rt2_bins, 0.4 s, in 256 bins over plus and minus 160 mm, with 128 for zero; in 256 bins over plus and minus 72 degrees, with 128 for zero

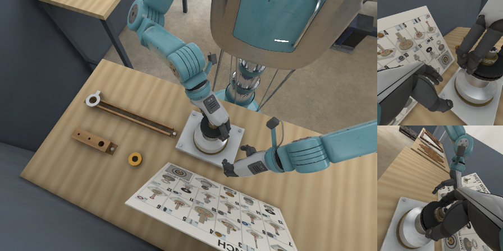R 421 -51 175, 0 0 -100, 50 87 0, 73, tips 15 4 124, 21 92 126, 4 93 126. L 478 46 122, -37 -31 -87, -86 47 20, 54, tips 15 -12 124, 21 -81 125, 4 -81 126. Base. Camera 643 -20 725, -32 -17 -93, -39 92 -4

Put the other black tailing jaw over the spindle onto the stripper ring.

0 128 128 128 128 128 128 57 127 114 128 128 136 127 128 134 128 132 130 122 121 127 131 109 128 128 128 128 128 128 128 128 128 128 128 128
